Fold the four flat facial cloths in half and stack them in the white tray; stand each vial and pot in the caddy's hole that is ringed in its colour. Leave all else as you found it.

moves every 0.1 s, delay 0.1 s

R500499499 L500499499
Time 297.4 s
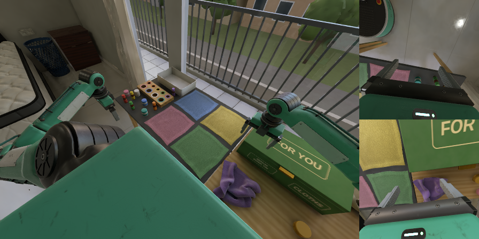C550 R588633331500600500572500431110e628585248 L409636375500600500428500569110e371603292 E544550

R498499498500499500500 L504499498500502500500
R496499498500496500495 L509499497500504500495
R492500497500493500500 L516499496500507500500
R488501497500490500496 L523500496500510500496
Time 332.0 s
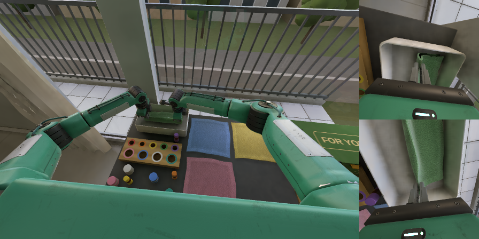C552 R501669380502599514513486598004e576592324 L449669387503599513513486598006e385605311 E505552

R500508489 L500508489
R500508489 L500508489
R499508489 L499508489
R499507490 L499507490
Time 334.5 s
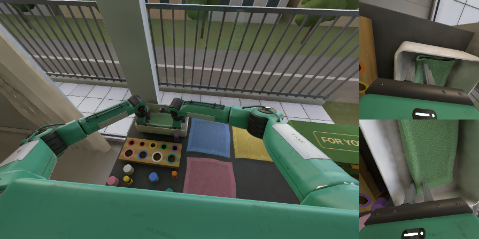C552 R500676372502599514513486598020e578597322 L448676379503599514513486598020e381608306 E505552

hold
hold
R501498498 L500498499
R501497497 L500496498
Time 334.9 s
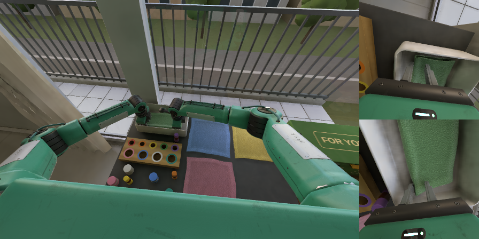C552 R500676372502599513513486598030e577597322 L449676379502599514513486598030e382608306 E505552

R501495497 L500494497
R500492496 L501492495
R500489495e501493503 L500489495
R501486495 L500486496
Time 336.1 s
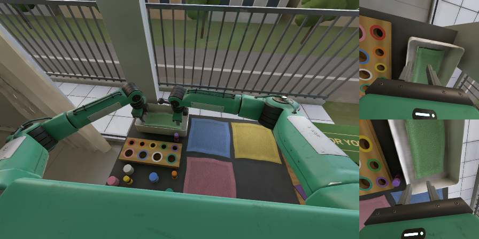C552 R501653368502599514513486598049e585586324 L450653375502599514513486598049e377601307 E505552

R504491497 L505491497
R502495499 L502496499
Re500496501
hold
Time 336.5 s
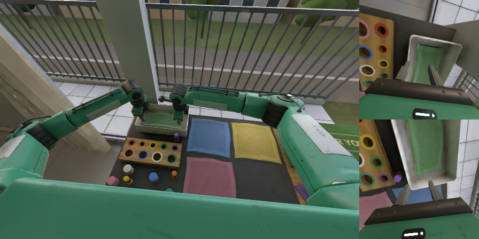C552 R503649367502599514513486598050e587584325 L451650374502599514513486598050e377600308 E505552

hold
hold
R507500498 L508499498499500500500
R514500496 L515499497
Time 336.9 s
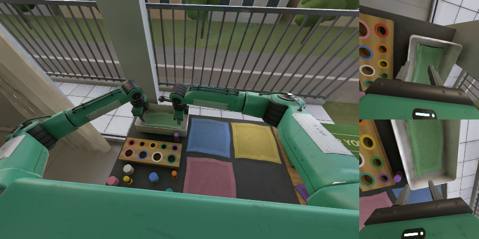C552 R503649367502599514513486598050e587583325 L451650374502599514513486598050e377600308 E505552

R522499495499501500500 L522499496499501501500
R528499494498501500500 L528498495498501501500
R536499493498501500500 L536499493
R541500492498500501500 L542499492498500500500
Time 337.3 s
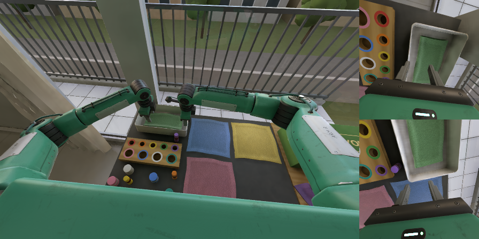C552 R513649365502599512514488598050e595583323 L462649373502599511514489598050e383602312 E505552

R543500491497500501500 L544499492497501500500
R544499491497501500500e534495484 L544498492497501501500e535504519
R543499492497501500500e533493484 L544499492498501501500e536503518
R543499492498501500500 L544499492498501500500
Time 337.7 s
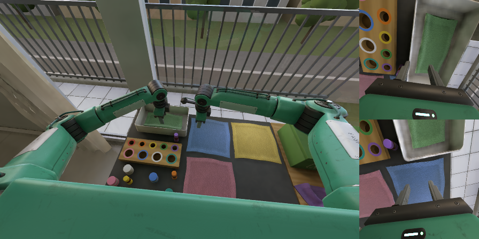C552 R531650362501600508515492598050e610582316 L480650369501600508515492599050e396605319 E505552

R543500491497501500500 L544499493498501500500
R543499491 L543499492498501500500
R543499492497501501500 L544499492497501500500
R542500492497501501500 L543499492
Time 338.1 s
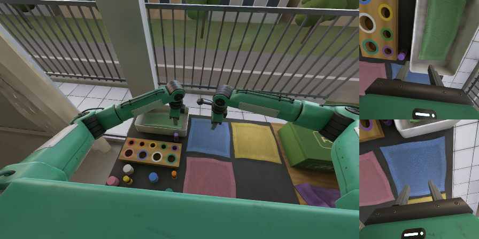C552 R550650358501600505516495599050e625580307 L499650366501600504516496599050e412607325 E505552

R542502492497501500500 L543501492498501501500
R541506491e522495479 L541506492498501501500
R533517493499500500500 L534517494498500500500
R524528495499500500500 L525528495
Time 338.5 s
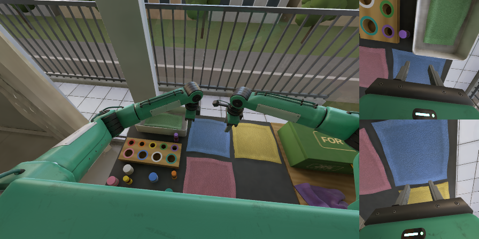C552 R568652355500600501517499598050e636578296 L518652364499600501517500598050e430607329 E505552

R512531497 L513532497
R503528499 L504529499
R499522499 L499522499
R499515499 L499515499
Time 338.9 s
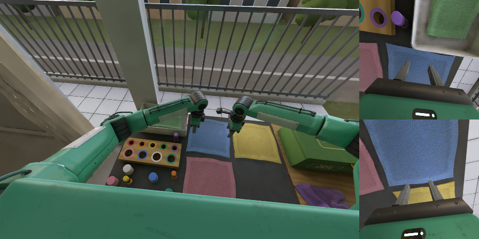C552 R572665354500600500517500599050e637583293 L523665363499600500517500599050e437612326 E505552

R499507499 L499508499
L499502499
R499499500 L499499499
hold
hold
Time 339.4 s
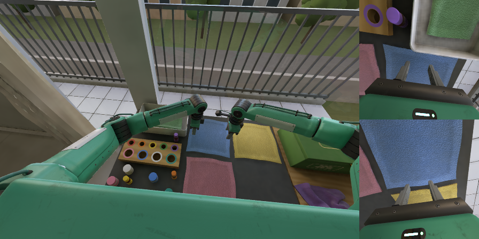C552 R572668354500600500517500599050e637585293 L523668363500600500517500598050e437614325 E505552

hold
L498499499
R497498499 L497499499
hold
L498499500
hold
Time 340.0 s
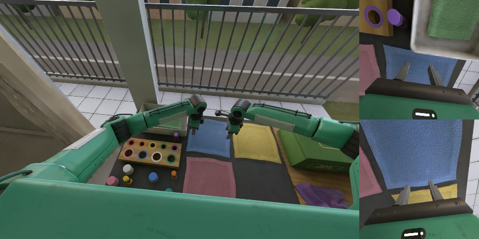C552 R572668354500600500517500599050e636585293 L522668363500600500517500598050e437614325 E505552

hold
R500503500 L500503500
R501508500 L500508500
R501514500 L500514501
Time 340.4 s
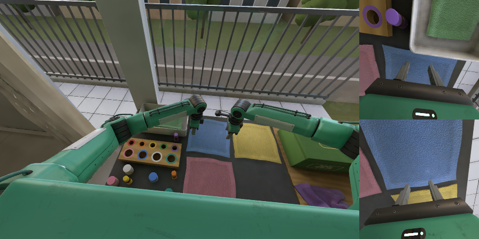C552 R572669354500600500517500598050e636585293 L522669363500600500517500598050e437614325 E505552

R501518500500501500500 L500517501500501500500
R501518500e494507503 L500517501
R500515500e495504503 L500515500
R500512500 L499513499
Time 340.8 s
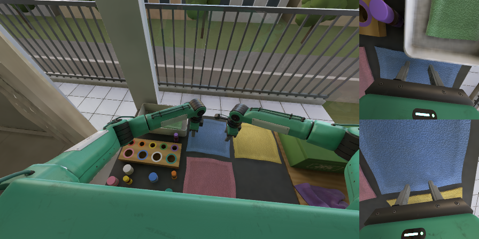C552 R573677355500600500518500598050e635588293 L523677364499600500518500598050e438616323 E505552

R499510499 L499510499
R499507499 L499507500
R499504499 L499505499
R499503499
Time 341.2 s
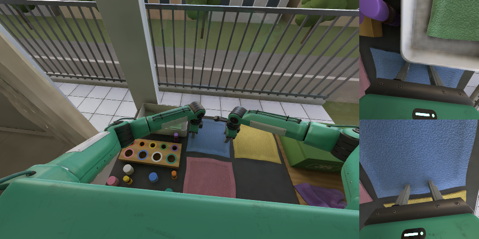C552 R573681355500600500518500598050e634590294 L523680364500600500518500598050e439617323 E505552

hold
hold
R499503499500500500492 L499504499499500500492
hold
R499503499500500500490
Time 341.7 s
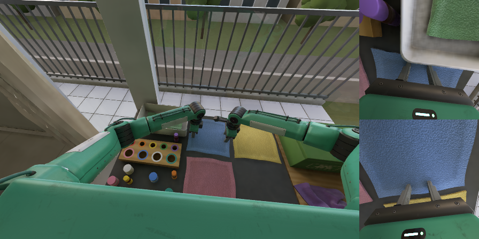C552 R573681355500600500518500598044e634590295 L523680365500600501518499598043e440617323 E505552

hold
L499504499499501500494
R500503500500500500503
L499504498
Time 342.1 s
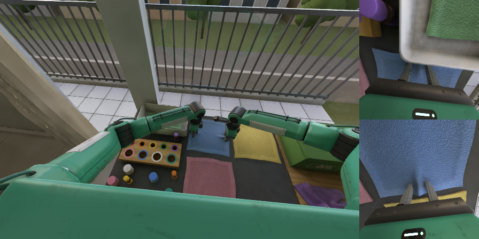C552 R573681355500600500518500598035e634590295 L523680365500600501519499598038e440617323 E505552

hold
R499503499500500500493 L499504498499500500493
hold
hold
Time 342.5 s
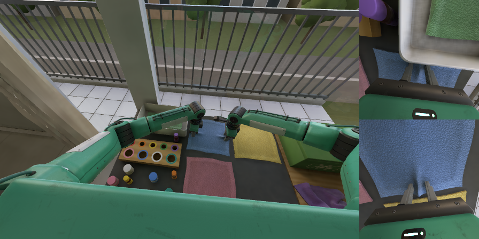C552 R573681355500600500518500598032e634590295 L523680365500600501519499598032e440617323 E505552

hold
R500503499501500500492 L499504498499500500492
hold
hold
hold
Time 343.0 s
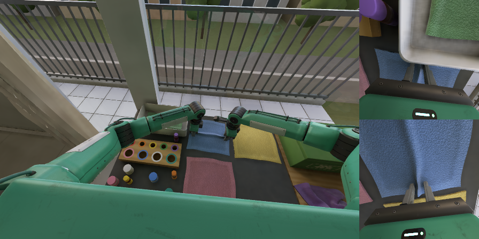C552 R573681355500600500518500598025e634590294 L523680365500600501519499598025e440617323 E505552

R500503499500500500494 L498504498499500500493
hold
hold
hold
R500503499500500500492 L498504498500500500493
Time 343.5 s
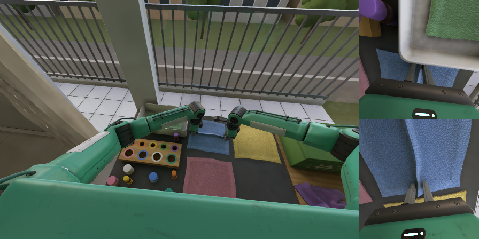C552 R573681355500600500518500598020e634590294 L523680365500600500519500598019e440617323 E505552

hold
hold
hold
R500503499500501500494 L498504498499500501494
hold
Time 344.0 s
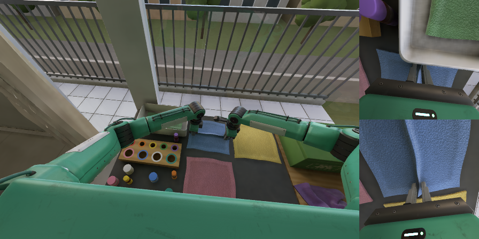C552 R573681355499600500518500598013e634590294 L523680365501600501519499598014e439617323 E505552

R500503500
hold
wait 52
R500499500 L498500497
R500494500 L499496497
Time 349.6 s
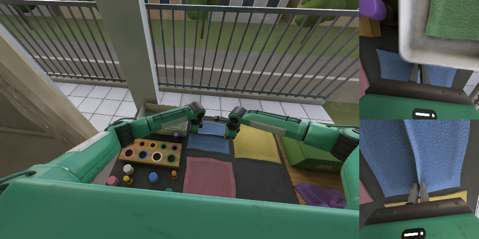C552 R573681355499600500519500598007e634590294 L523680365500600501519499598007e440617323 E505552

R500488500 L499489498
R500481499 L499482499
R500476498 L499476499
R500473498 L499473498
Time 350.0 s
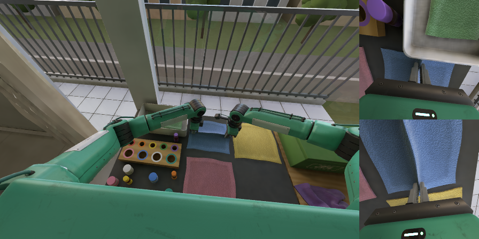C552 R573675355499600500519500598006e635588293 L523675364500600500519500598007e439616323 E505552

R500471499 L500471499
R500472500 L500471500e499487509
R501472499 L500472500
R500471499500500499500e503486502 L499472499
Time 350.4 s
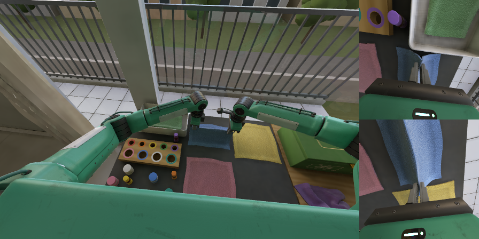C552 R573663355499600500519500598006e638583292 L523663364500600500519500598007e437612326 E505552

R500471499e503486502 L499472499
R500471499e503487501 L499471499
R500472499500499500500 L499471499
R500472500 L499472499
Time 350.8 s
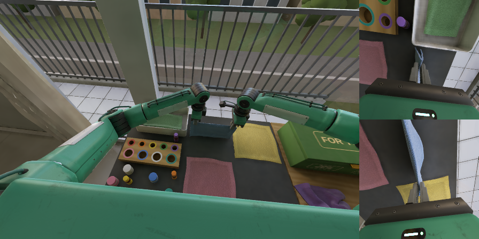C552 R574651354500600501519499598006e640578292 L523651364500600500518500598007e437607329 E505552

R498472500 L498472500
R497472501499499500500 L496472500500499500500
R495472503 L494473501e496482509
R493473504500499500500 L493473502500499500500e492475512
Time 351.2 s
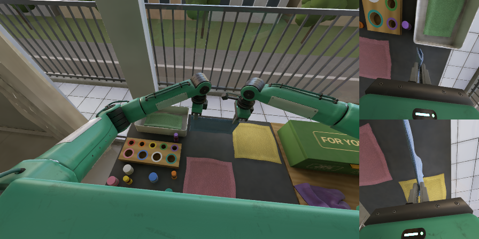C552 R573639355499600500517500599006e641573292 L523639364500600500517500598007e437603332 E505552

R492477503 L492477503e491473512
R493481503 L492481502e492477509
R494485502500499499500 L493485502e494483506
R496490501 L495490501500499500500
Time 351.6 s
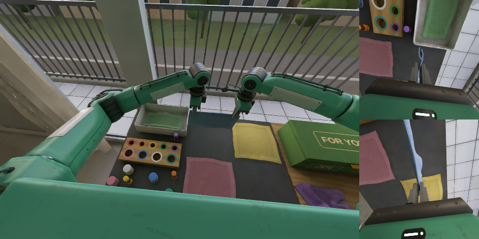C552 R570630357499600500516500599006e640569294 L520630365500600500517500599007e433592336 E505552

R498495500 L497495499
hold
hold
R499499499
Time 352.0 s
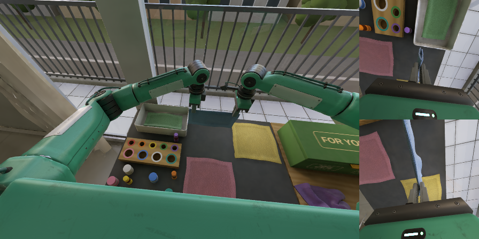C552 R570628357500600500516500599006e639568295 L519628365500600500516500599007e432590337 E505552

hold
hold
hold
hold
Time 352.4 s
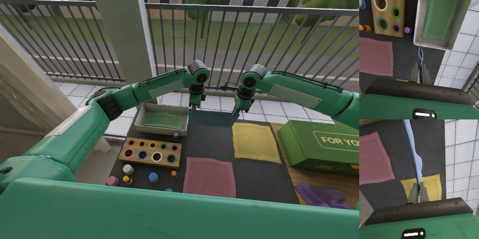C552 R570628357500600500516500599006e639568296 L519628365500600500516500599007e432590337 E505552

hold
hold
hold
hold
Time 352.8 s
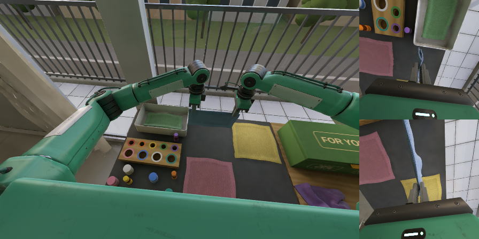C552 R570628357500600500516500599006e639568296 L519628365500600500516500599007e432590337 E505552

hold
hold
hold
R498499500 L498499500
R494499502 L494499502
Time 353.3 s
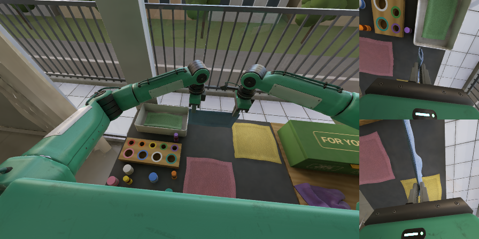C552 R570628357500600500516500599006e639568296 L519628365500600500516500599007e432590337 E505552

R490499505501500500500 L489499505501500500500
R484498508 L483499508
R479498511501500500500 L478499511502500500500
R473498515502500499500 L472499515
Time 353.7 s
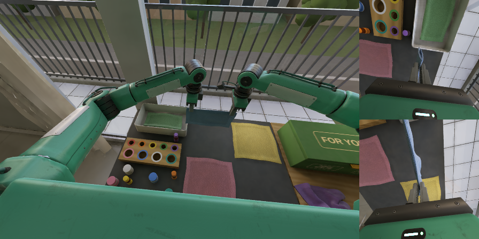C552 R566628360500600501516499599006e636569299 L515628368500600501516499599007e428590337 E505552

R469499518503500499500e473499525 L468499517502500499500
R466499518 L467499518502500499500
R467498518503500500500 L467499518503499500500
R467498518503499500500 L467499518503499500500
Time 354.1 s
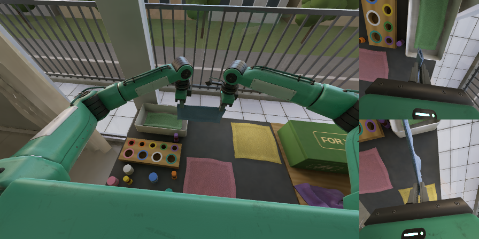C552 R553628368501600503516497599006e626569308 L503628375501600504516496599007e418589335 E505552

R468499518503499499500 L467498518503500500500
R467499518503500499500 L467499518502500500500
R467499518503500500500 L467499518502500500500
R467498519e468497517 L467499518503500500500
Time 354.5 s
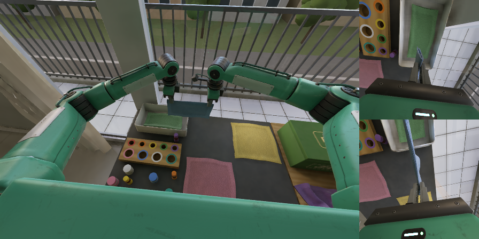C552 R539628376501600507515493599006e613570317 L489628383501600507515493599006e409588333 E505552

R468499518502500500500e465498517 L468499518503499500500
R468498518503500499500e466500514 L468499518503499500500
R468498518503499500500e465501513 L468498518
R468498518503499500500e464500512 L468498518503500499500
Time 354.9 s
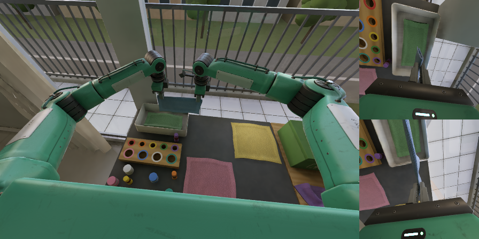C552 R525628384502599510515490598006e599569324 L475628392501599511515489598006e400586330 E505552

R468499518503500500500e462500511 L468499518
R468501518 L468501518502500500500
R469503517 L470503517
R475511514501500500500 L476511514
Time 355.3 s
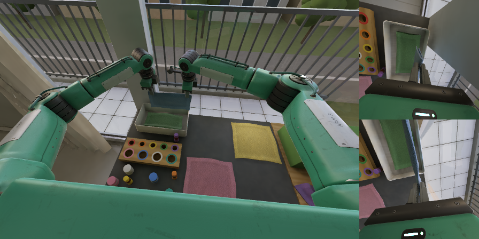C552 R511628393502599513514487598006e584569328 L461628400502599514514486598006e394585327 E505552

R482518510 L482518510
R490523505 L490522505
R497523502 L497523501e503506500
R501521500 L500521500
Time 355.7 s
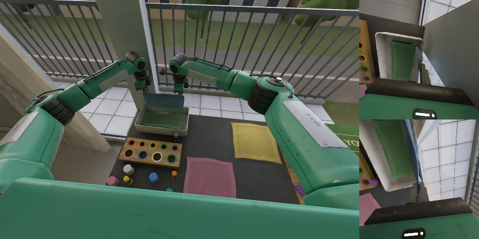C552 R503635398502599513514487598006e572572329 L452635405502599514515486598006e392587325 E505552

R500518499 L501518499
R500515498 L501515499
R501512499 L500512499
R501508499 L501508499
